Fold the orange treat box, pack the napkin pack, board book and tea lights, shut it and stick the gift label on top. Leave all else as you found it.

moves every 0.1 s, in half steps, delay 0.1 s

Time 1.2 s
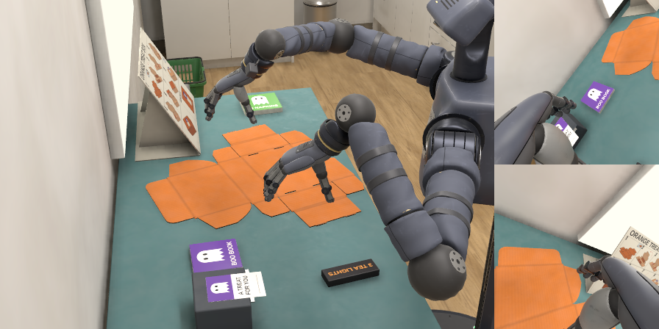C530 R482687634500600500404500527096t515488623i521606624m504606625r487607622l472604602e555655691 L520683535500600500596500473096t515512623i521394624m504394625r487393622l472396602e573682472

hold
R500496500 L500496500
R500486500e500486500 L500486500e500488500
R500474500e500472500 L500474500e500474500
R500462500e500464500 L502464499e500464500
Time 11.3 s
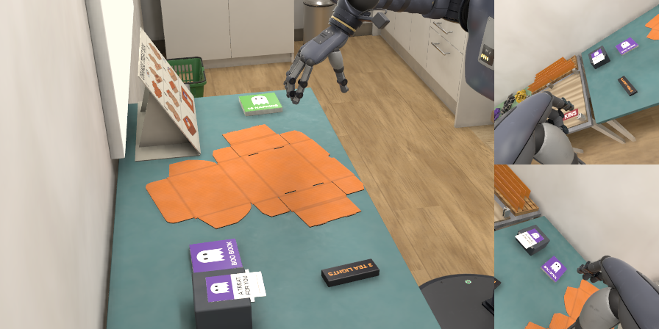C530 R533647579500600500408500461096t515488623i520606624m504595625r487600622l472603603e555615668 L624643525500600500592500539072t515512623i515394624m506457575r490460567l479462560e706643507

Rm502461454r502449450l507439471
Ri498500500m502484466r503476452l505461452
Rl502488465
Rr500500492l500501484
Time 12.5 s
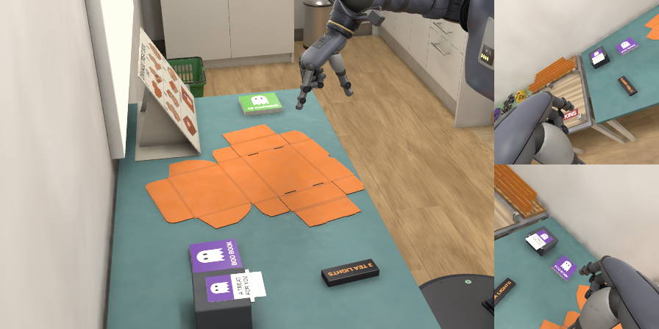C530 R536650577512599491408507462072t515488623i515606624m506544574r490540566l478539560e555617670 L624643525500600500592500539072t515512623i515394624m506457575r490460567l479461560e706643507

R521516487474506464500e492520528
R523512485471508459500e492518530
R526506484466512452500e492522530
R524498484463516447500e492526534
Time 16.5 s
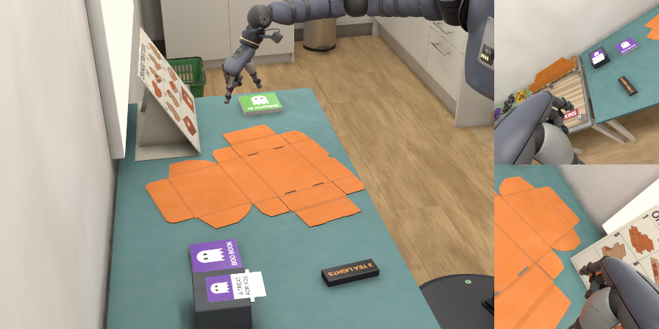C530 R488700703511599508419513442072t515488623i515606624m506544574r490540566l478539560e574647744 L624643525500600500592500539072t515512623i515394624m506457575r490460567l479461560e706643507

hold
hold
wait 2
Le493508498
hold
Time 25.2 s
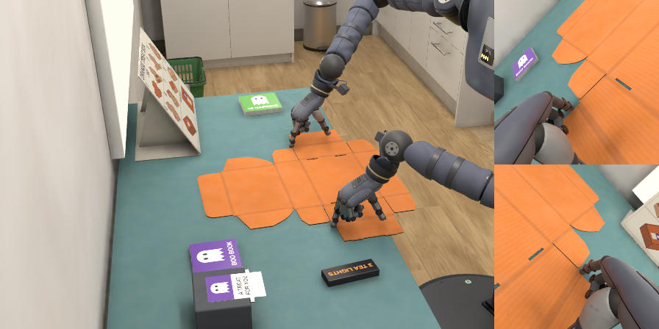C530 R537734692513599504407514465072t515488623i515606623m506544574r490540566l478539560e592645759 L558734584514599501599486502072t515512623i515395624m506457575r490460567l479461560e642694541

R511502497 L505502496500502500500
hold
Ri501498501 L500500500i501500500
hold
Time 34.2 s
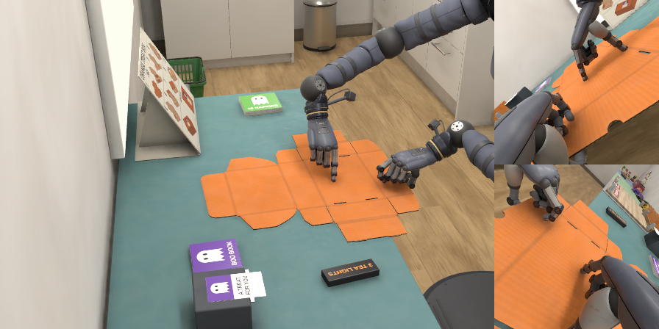C530 R545736652499600500519500402075t516486623i515608623m506544574r490540566l478539560e595674726 L586739632463593493591537517027t516482607i516425608m506457574r490460566l478461560e660711565

Rt498509502i500499500 L485458498e481496499
L476454497t500499499
L467454495t500498498
Rt497510503i501498501 L458456494
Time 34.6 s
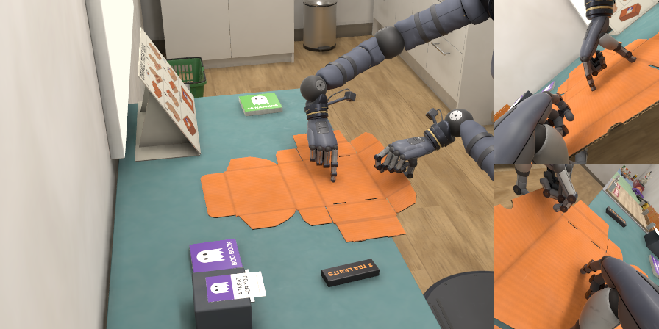C530 R545736652499600500518500402075t516486622i514608622m506544574r490540566l478539560e595674725 L583730631463593493591538517028t516483608i516425608m506457574r490460566l478461560e656710565

Ri501497501 L450464492t501497498
Rt497511503i502495502 L443474490501500496500
Ri502493502 L438486490503500491500t502497498e457488505
Ri502492503 L436498490502500487500e457486505
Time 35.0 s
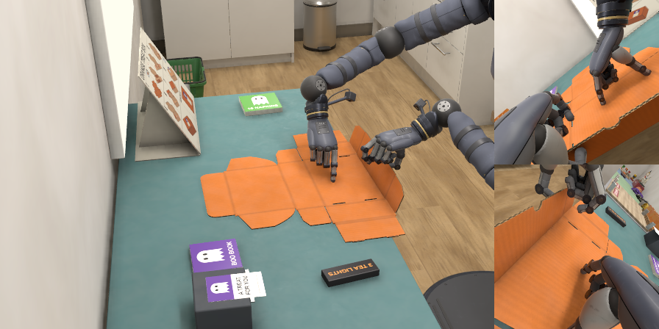C530 R545736652499600500518500402074t515487623i514608622m506544574r490540566l478539560e595674725 L574723629465593493592536517026t516482607i516425608m506457574r490460566l478461560e650709566

Ri502490504 L436510490504500486500e461488508
Ri503488504 L441522491504498484500e467490508
Rt497512503i503486504 L447530491503500482500t500499499
Ri503486504 L453536491503500482500
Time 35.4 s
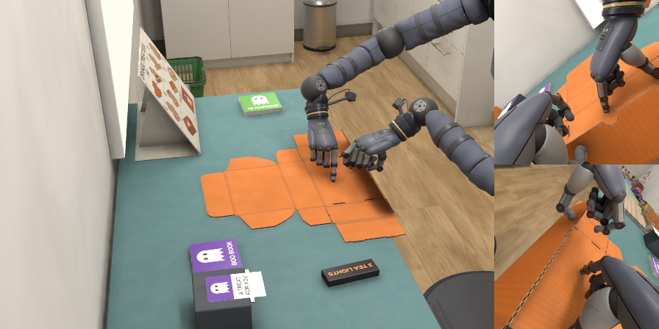C530 R545736651499600500518500402074t515486622i514606623m506544574r490540566l478539560e595674726 L563726627475597495595525518025t517481606i516425608m506457574r490460566l478461560e642706568

R502530506t497513503i503485504 L462540491504500484500
L471540494502500487500
Rt498513503 L473546494502498487500
L475550493502498487500t501501500
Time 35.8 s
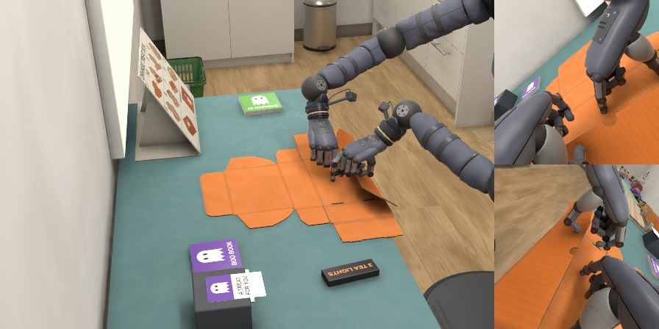C530 R546736652498600499518499402073t513487622i514605624m506544574r490540566l478539560e596674725 L558730627485599498597515518024t516480605i516425608m506457574r490460566l478461560e637705569

Rt501512503i505487504 L481548491499500490500t502502501
Rt501511503 L484534490497498497500
Rt503510503 L493514490497498505500t504503502
Rt503509502i505488503 L511488488497500511500
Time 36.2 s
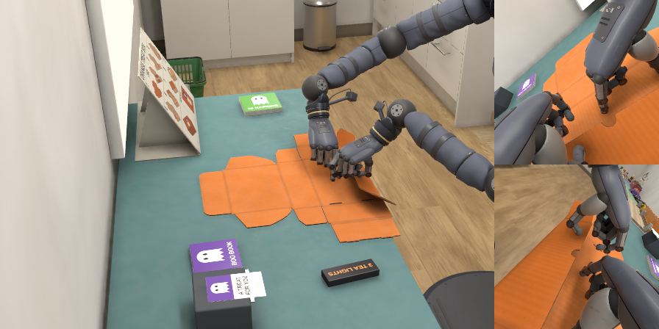C530 R546736652498600498518499402072t512487622i514603624m506544574r490540566l478539560e596674726 L557730626489599498598511518025t516480605i516425608m506457574r490460566l478461560e636704571

Rt502509502 L531462484495502512500t503502501e520502469
Rt501509502i503488503 L550448480497508511500t500501501e524496455
Rt500508502 L556448477499512509500t497506504i499494504
Rt500507501i502488503 L542458475499510504500t497513513i499487515
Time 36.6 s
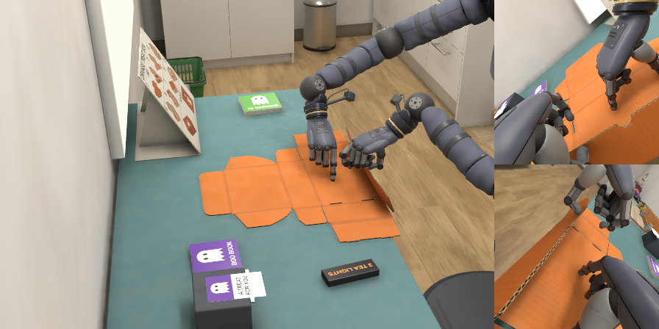C530 R545736652499600498518499402072t515486622i517604624m506544574r490540566l478539560e595674726 L565721623480598497597520514028t519483607i516424608m506457574r490460566l478461560e639704565

L529468472t496521516i499480517
L522472470t499517511i500487510
Rt499506501i501488503 L520472471t501509504i500493502
L518476471t500502501
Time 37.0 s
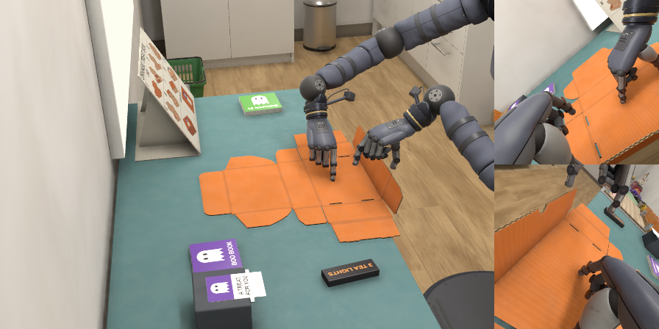C530 R545736652499600499518499402073t515486622i517604624m506544574r490540566l478539560e595674726 L572712617479598498597521511059t515504624i515404625m506457574r490460566l478461560e644703557

L516484470i500498500
L516492470505508503500
L515500473508514506500
Ri501488503 L513508473511518507500
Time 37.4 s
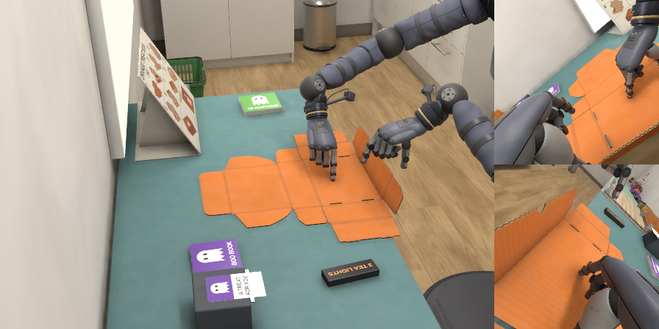C530 R545736652499600499518499402073t515486622i516603624m506544574r490540566l478539560e595674726 L577709611477597501597523508061t515505625i515402625m506457574r490460566l478461560e648701550

L509514474513520509500
L508518477511520509500e554460431
L507516481509516508500
L502512487507510504500
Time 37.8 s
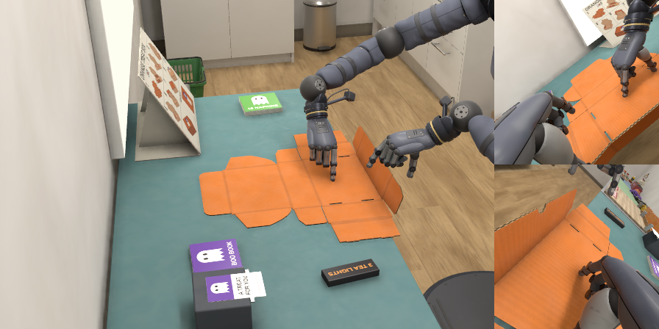C530 R545736652499600499518499402073t515486622i516603624m506544574r490540566l478539560e595674726 L580711606471595512596529496061t515505625i515402625m506457574r490460566l478461560e660694535

L500508492505506503500
hold
hold
hold
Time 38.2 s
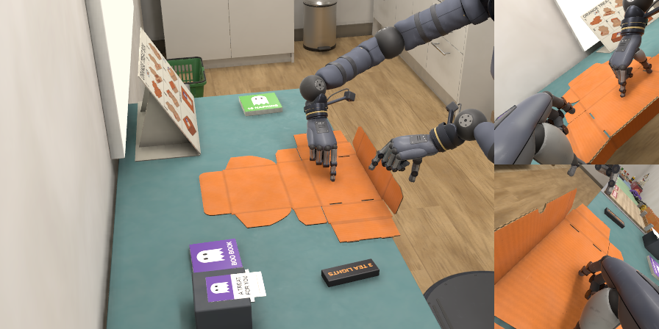C530 R545736652499600499519499402073t515486622i516603624m506544574r490540566l478539560e595674726 L580712604470594516595531493061t515505625i515402625m506457574r490460566l478461560e664690530

Ri501488503
hold
hold
hold
hold
Rt500507502
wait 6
Rt501507501
hold
hold
hold
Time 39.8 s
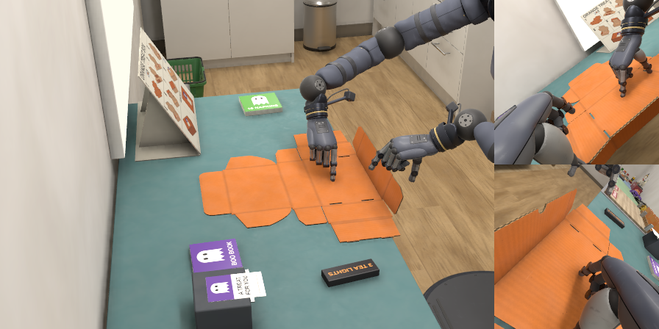C530 R545736652499600499519499402073t515486622i515603625m506544574r490540566l478539560e595674726 L580712604470594516595531493061t515505625i515402625m506457574r490460566l478461560e664691530

hold
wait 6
R503546503 L486540494501506502500
R503560503 L476576491501510504500
R504562505 L474592489501506504500
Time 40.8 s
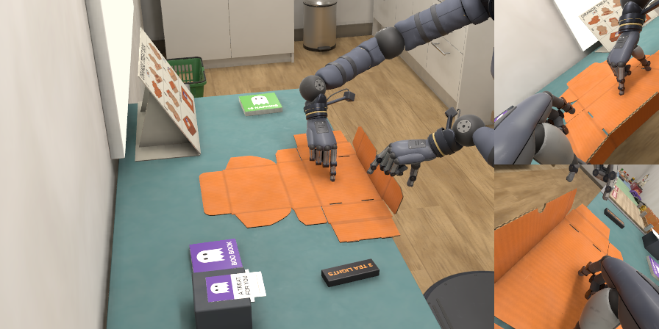C530 R545736651499600498519498402073t516485621i516603625m506544574r490540566l478539560e595674725 L579717604469594517594533491061t515505625i515402625m506457574r490460566l478461560e665690530

Ri499489502 L469588488
L457552484
R489508499499500498500t499515505i499482504 L497478503
Rt499516505
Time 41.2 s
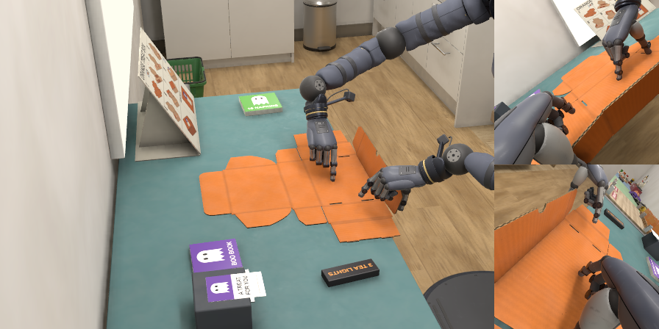C530 R545736651499600498519498402073t516485621i516602625m506544574r490540566l478539560e595674724 L574730601468593517593534489061t515505625i515402625m506457574r490460566l478461560e668693532

Rt498516504
Rt497514503i499492501
Rt498513503i500495501
R499518504502502499500t498505501i500506499
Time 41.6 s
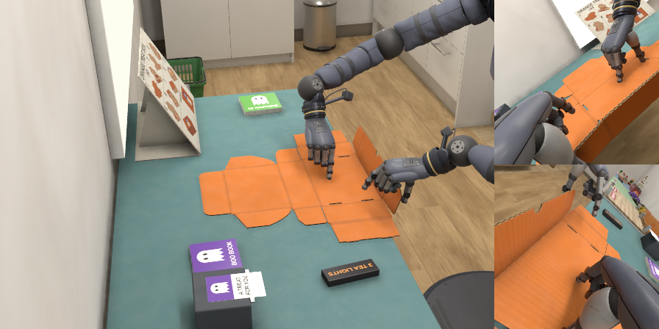C530 R544735651499600497519497402059t515493624i515589628m506544574r490540566l478539560e595674724 L576726603468593518593534489061t515505625i515402625m506457574r490460566l478461560e669692531

R499524502506506498500t499503500i501509498
R501530502508506498500t498501499i500511497 L498502501
R502536499i500511497
R502540499t500499500i499513496
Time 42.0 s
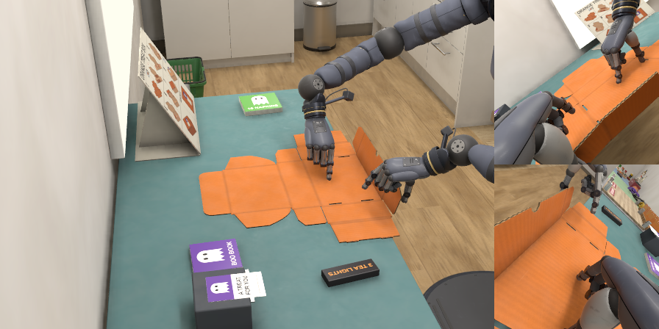C530 R543735651499600499516499401060t514494624i516594627m506544574r490540566l478539560e595674724 L577726603468593518593534489061t515505625i515402625m506457574r490460566l478461560e669692532

Rt501499500i500515495 L495504497
Ri500512496
R500538506i500511496
Rt502501499i500512495
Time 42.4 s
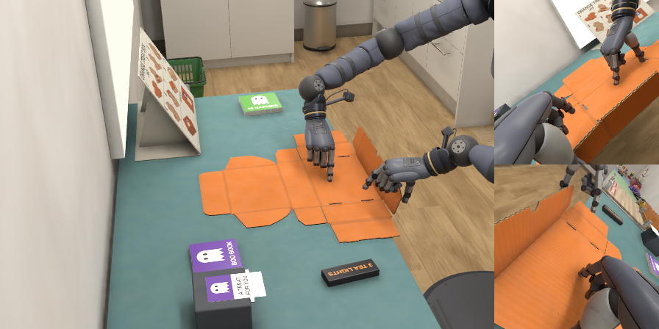C530 R543735650499600500516500401068t514491623i515603625m506544574r490540566l478539560e595674724 L577726603468593518593534489061t515505625i515402625m506457574r490460566l478461560e669692531

Rt502502500
hold
Rt502503502
Ri500505498
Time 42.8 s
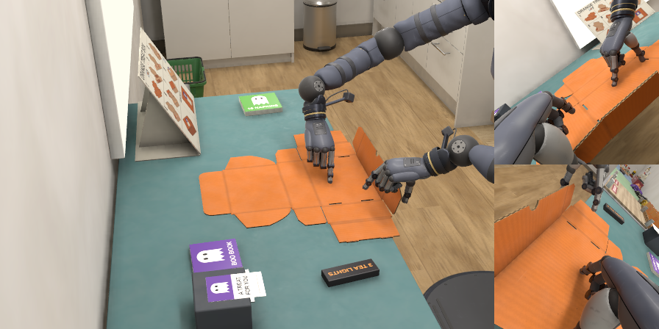C530 R543736650499600501516501401071t515490622i515607623m506544574r490540566l478539560e594674723 L577726603468593518593534489061t515505625i515402625m506457574r490460566l478461560e669692531

hold
Rt501502500
Ri499504499
Ri499503499
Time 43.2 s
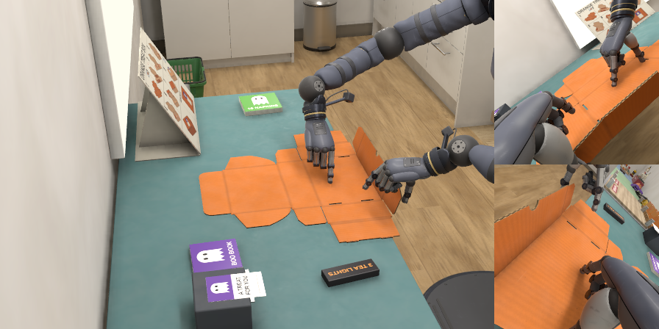C530 R543736650499600502516502401070t515491623i515608623m506544574r490540566l478539560e594674723 L577726603468593518593534489061t515505625i515402625m506457574r490460566l478461560e669692531

Rt502501500
Ri500501500
hold
Rt502502501i500499500
hold
Ri500499500
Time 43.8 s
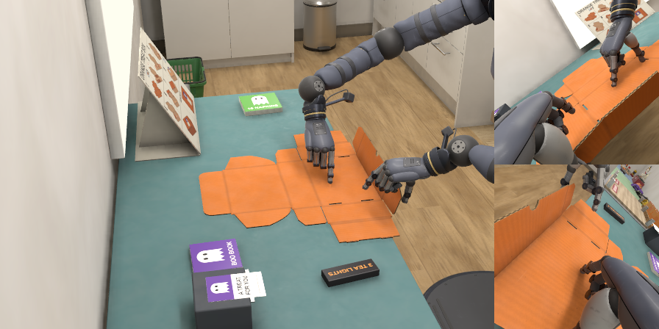C530 R543736650499600502516502401071t515490623i515608623m506544574r490540566l478539560e594674723 L577726603468593518593534489061t515505625i515402625m506457574r490460566l478461560e669692531

Ri500498501
Rt502502500
Ri499497501
Ri500496501
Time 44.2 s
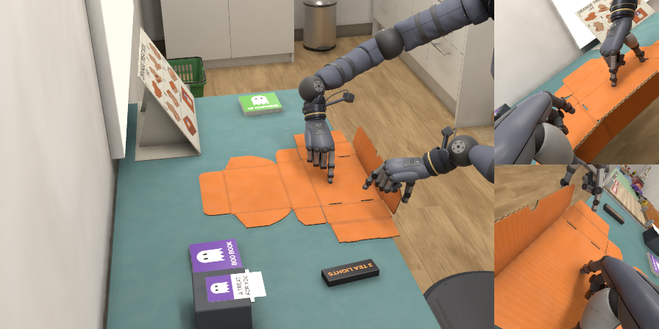C530 R543736650499600501516501401071t515490623i515608623m506544574r490540566l478539560e594674723 L577726603468593518593534489061t515505625i515402625m506457574r490460566l478461560e669692531

Ri500494502
Rt503503501i500493502
Ri500491503
Ri500489503
Ri500488503
Ri500487503
Ri500486504
Ri500485504 L489518499
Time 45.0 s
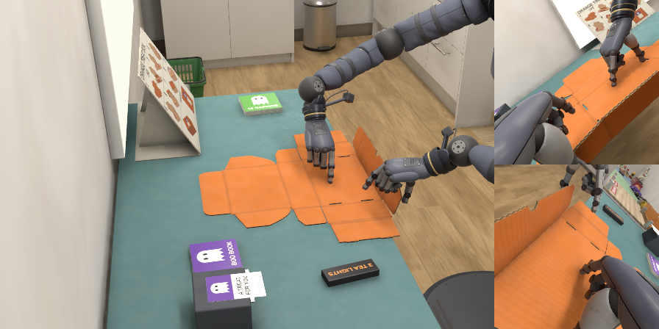C530 R543736650499600500517500401072t515488622i515607623m506544574r490540566l478539560e595674723 L577726603468593518593534489061t515505625i515402625m506457574r490460566l478461560e669692531

Rt502504501 L482538497
L470534490
L455508482499500498500
L443492484498500494500
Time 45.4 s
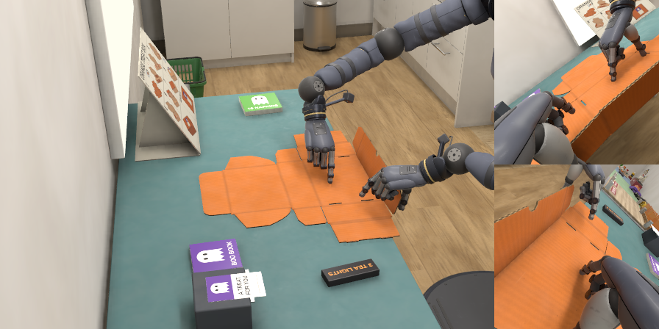C530 R543736650499600500517500401072t515488622i515606623m506544574r490540566l478539560e595674723 L574731602468593518593534489061t515505625i515402625m506457574r490460566l478461560e668693533

L437494492499500490500e437484498
R502536512 L435500505498500486500e430490509
L433506514498500486500
L437508527499500484500t499499500
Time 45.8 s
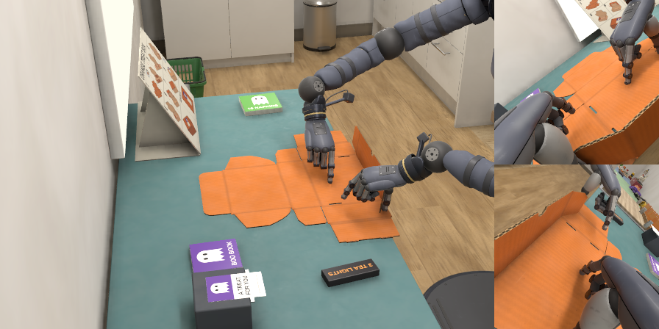C530 R543736650499600500517500401072t515488622i515605623m506544574r490540566l478539560e595674723 L562730600474595517595528489062t515506624i515402625m506457574r490460566l478461560e656691533

L443508538499500484500
L454508549497500484500
L465508557497500484500t500498500
L479508561499500484500
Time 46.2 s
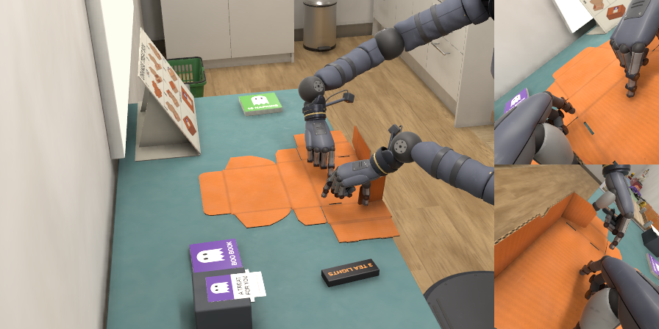C530 R543736650499600500517500401072t515488622i515605623m506544574r490540566l478539560e595674723 L551731607486598516598516489062t514506624i515402625m506457574r490460566l478461560e641692542

Rt503504501i501486504 L492506563497500484500t501498500
L505506559497500484500t502498500
L516506552498500486500
Ri501486503 L523506541499500490500t502499501
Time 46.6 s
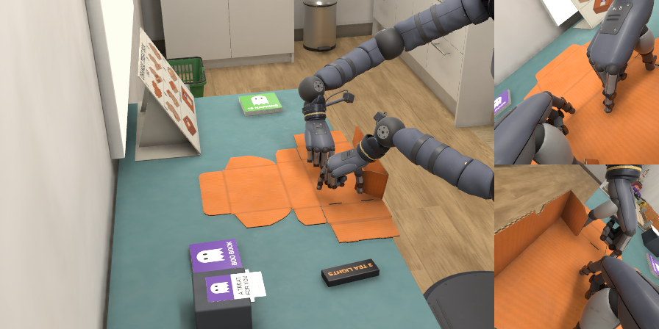C530 R543736650499600500516500401072t515488622i515605624m506544574r490540566l478539560e595674723 L551732621498599514599504488060t514504624i515402625m506457574r490460566l478461560e632694553

L526506532t502500501
L513490517e496500501
L490466501t502501500e482486495
L468442478t502502500e473474487
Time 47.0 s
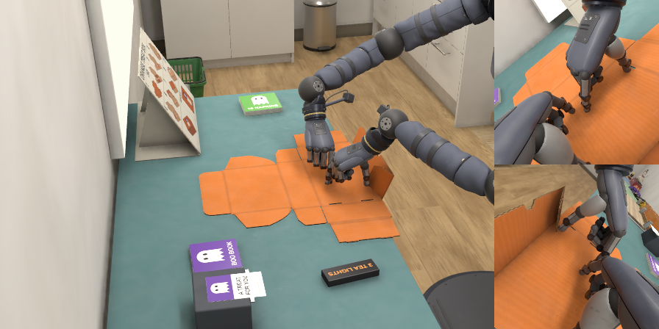C530 R543736649499600500516500401072t515488622i515605624m506544574r490540566l478539560e595674723 L556731627502599514599500488059t515503625i515402625m506457574r490460566l478461560e631695556

L456426459i500501500e470464478
Rt502504501 L456442446t500493500i500509499e479464471
L460480439t499490496i500512493
L464506438t499491494i500512488
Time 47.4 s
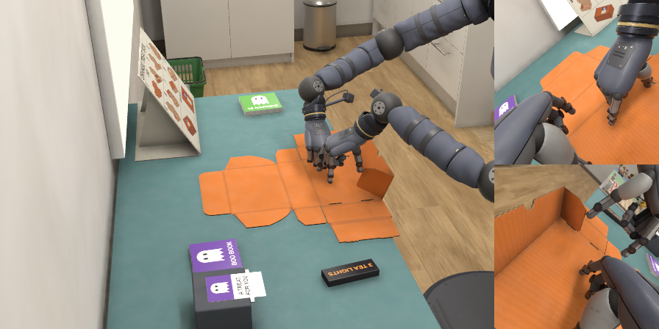C530 R543736649499600500516500401072t515488622i515605624m506544574r490540566l478539560e595674723 L549717619502599514599500488057t516503625i515405625m506457574r490460566l478461560e625689552

L465512440t499492489i501512484
L463516447498508501500t500490485i501509489
L464518457497520505500t501490488i501503495
Ri500486503 L464518465497530509500t500494493i500501499
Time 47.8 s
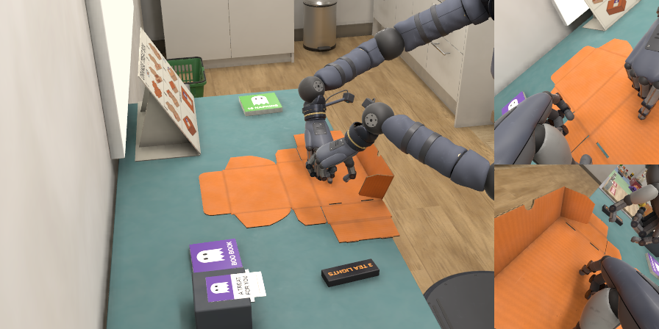C530 R543736649499600500516500401072t515488622i515605624m506544574r490540566l478539560e595674723 L542719606502599513599500486033t516488613i516423609m506457574r490460566l478461560e626685546

L465520469497534509500t500497498i500501500
L466522471497536509500t500498499i501505499m500500499r500500499
L467522473497538509500t500499500i500501500m499500500r500500499
L467524473497538509500m499500500r499500500
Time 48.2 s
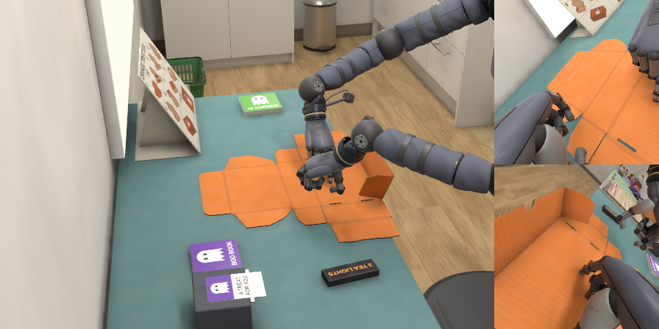C530 R543736649499600500516500401072t515488622i515605623m506544574r490540566l478539560e595674723 L535722599498599511592506461026t516482607i516426607m506457574r490460566l478461560e626682542

L467522473497536511500m500500501r500500501
L472522475497534511500m501500500
L474520477497532509500
L478516484498524507500
